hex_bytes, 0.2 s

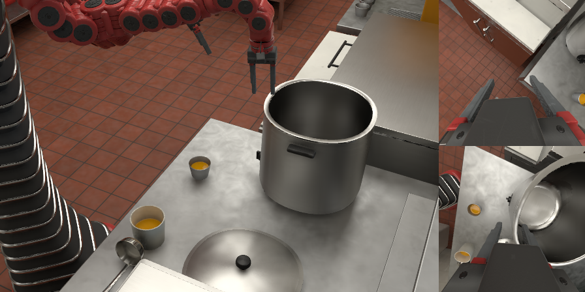R 140 887 1379, 8 100 -1, 98 -9 -20, 44. L -44 964 1788, 43 90 4, 30 -10 -95, 80. Camera 1227, 1 63 78, 100 -1 0

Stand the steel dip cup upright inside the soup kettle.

8008008008008008007337FE7FE7FC800800800000
